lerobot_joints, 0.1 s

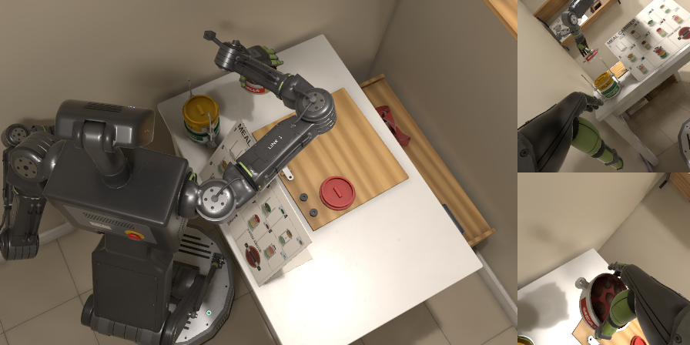R joints 103 36 -109 104 60 -84 105, 540 -181 276, 2 0 -100, 85 -53 2, 96, tips -1 -3 122, 24 126 113, 2 115 121, -18 113 117, -35 118 92. L joints -34 12 38 133 86 -85 -66, 234 252 144, 21 -31 -93, -55 75 -37, 96, tips 15 12 123, 21 -106 124, 4 -106 125, -13 -107 122, -28 -104 102. Torso joints 470. Base. Camera -356 -372 1650, 39 6 -92, 24 -97 4
{"right_j1.pos": 103.2, "right_j2.pos": 36.2, "right_j3.pos": -108.7, "right_j4.pos": 104.4, "right_j5.pos": 59.9, "right_j6.pos": -83.8, "right_j7.pos": 104.6, "right_grip.pos": 100, "right_thumb_x.pos": -0.9, "right_thumb_y.pos": -3.5, "right_thumb_z.pos": 122.0, "right_index_x.pos": 23.7, "right_index_y.pos": 126.4, "right_index_z.pos": 112.6, "right_middle_x.pos": 1.5, "right_middle_y.pos": 115.2, "right_middle_z.pos": 120.6, "right_ring_x.pos": -18.2, "right_ring_y.pos": 112.7, "right_ring_z.pos": 116.8, "right_little_x.pos": -34.8, "right_little_y.pos": 117.9, "right_little_z.pos": 91.8, "left_j1.pos": -34.2, "left_j2.pos": 12.0, "left_j3.pos": 38.4, "left_j4.pos": 132.6, "left_j5.pos": 85.8, "left_j6.pos": -85.3, "left_j7.pos": -65.9, "left_grip.pos": 100, "left_thumb_x.pos": 15.1, "left_thumb_y.pos": 12.0, "left_thumb_z.pos": 123.1, "left_index_x.pos": 21.1, "left_index_y.pos": -105.7, "left_index_z.pos": 124.2, "left_middle_x.pos": 4.0, "left_middle_y.pos": -106.2, "left_middle_z.pos": 125.3, "left_ring_x.pos": -12.5, "left_ring_y.pos": -106.9, "left_ring_z.pos": 121.5, "left_little_x.pos": -28.1, "left_little_y.pos": -104.4, "left_little_z.pos": 102.2, "t1.pos": 469.8, "forward.pos": 0.0, "left.pos": 0.0, "turn_left.pos": 0.0}

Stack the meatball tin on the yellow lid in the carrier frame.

{"right_j1.pos": 103.2, "right_j2.pos": 28.8, "right_j3.pos": -107.5, "right_j4.pos": 105.0, "right_j5.pos": 62.9, "right_j6.pos": -90.3, "right_j7.pos": 114.1, "right_grip.pos": 98, "right_thumb_x.pos": -3.5, "right_thumb_y.pos": 29.9, "right_thumb_z.pos": 123.1, "right_index_x.pos": 23.7, "right_index_y.pos": 126.5, "right_index_z.pos": 112.5, "right_middle_x.pos": 2.7, "right_middle_y.pos": 100.7, "right_middle_z.pos": 123.5, "right_ring_x.pos": -17.0, "right_ring_y.pos": 93.1, "right_ring_z.pos": 120.7, "right_little_x.pos": -34.9, "right_little_y.pos": 118.5, "right_little_z.pos": 90.8, "left_j1.pos": -34.3, "left_j2.pos": 11.9, "left_j3.pos": 38.3, "left_j4.pos": 132.3, "left_j5.pos": 85.8, "left_j6.pos": -85.2, "left_j7.pos": -66.2, "left_grip.pos": 100, "left_thumb_x.pos": 15.1, "left_thumb_y.pos": 12.0, "left_thumb_z.pos": 123.1, "left_index_x.pos": 21.1, "left_index_y.pos": -105.7, "left_index_z.pos": 124.2, "left_middle_x.pos": 4.0, "left_middle_y.pos": -106.2, "left_middle_z.pos": 125.3, "left_ring_x.pos": -12.5, "left_ring_y.pos": -106.9, "left_ring_z.pos": 121.5, "left_little_x.pos": -28.1, "left_little_y.pos": -104.4, "left_little_z.pos": 102.2, "t1.pos": 471.4, "forward.pos": -0.2, "left.pos": 0.1, "turn_left.pos": 0.0}
